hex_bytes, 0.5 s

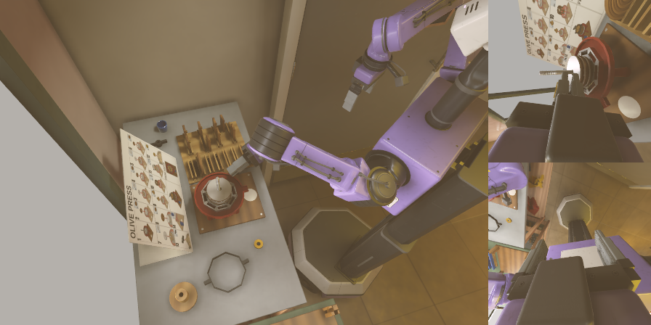R 351 652 626, 0 100 0, 70 0 71, 94. L -25 923 523, -79 35 -51, 30 94 17, 8. Base. Camera 1085, 2 86 52, 100 -2 0

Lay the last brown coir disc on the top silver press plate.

800800800800800800000A7A81B89738388989BB03800800800
